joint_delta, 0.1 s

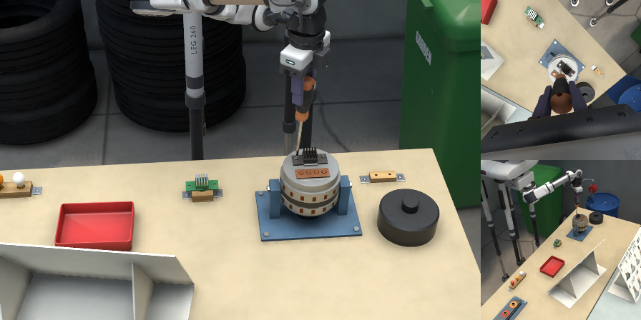R joints 52 116 -68 103 121 -104 7, 662 53 327, 0 0 -100, -79 61 0, 31. Torso joints 656. Base. Camera 1876 -158 1261, -74 5 -67, 8 100 0

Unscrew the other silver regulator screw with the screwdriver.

R508509492499506511794490 B500500500
